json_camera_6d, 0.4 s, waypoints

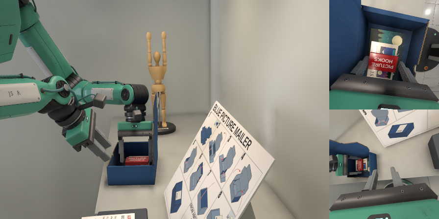R -149 102 936, 50 65 57, 9 62 -78, 36. L -92 160 1214, 2 100 -1, -100 2 4, 82. Base. Camera 1266, -3 -97 -25
{"right": {"position": [-0.149, 0.102, 0.936], "rotation": [0.860, -0.445, -0.248, 0.095, 0.618, -0.781], "gripper": 0.036}, "left": {"position": [-0.092, 0.160, 1.214], "rotation": [-0.036, -0.007, -0.999, -0.999, 0.025, 0.035], "gripper": 0.082}, "base": [0.000, 0.000, 0.000]}

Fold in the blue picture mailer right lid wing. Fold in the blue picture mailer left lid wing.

{"right": {"position": [-0.148, 0.102, 0.936], "rotation": [0.860, -0.445, -0.248, 0.094, 0.617, -0.781], "gripper": 0.036}, "left": {"position": [-0.099, 0.095, 1.211], "rotation": [-0.033, -0.006, -0.999, -0.999, 0.019, 0.033], "gripper": 0.082}, "base": [0.000, 0.000, 0.000]}
